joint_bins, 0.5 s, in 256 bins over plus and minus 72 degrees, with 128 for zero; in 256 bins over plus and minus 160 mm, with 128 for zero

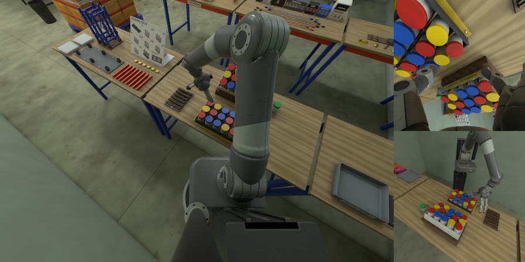R joints 1 39 26 99 -68 67 21, 631 74 179, 13 -39 -91, 97 23 5, 94, tips 0 -59 176, 30 124 157, 0 59 178, -30 124 157. Torso joints 869. Base. Camera 2 156 858, 45 0 -89, 0 -100 0

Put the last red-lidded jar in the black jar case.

122 128 130 111 129 147 114 184 128 128 128 128 128 128 128 128 128 128 128 128 128 128 128 128
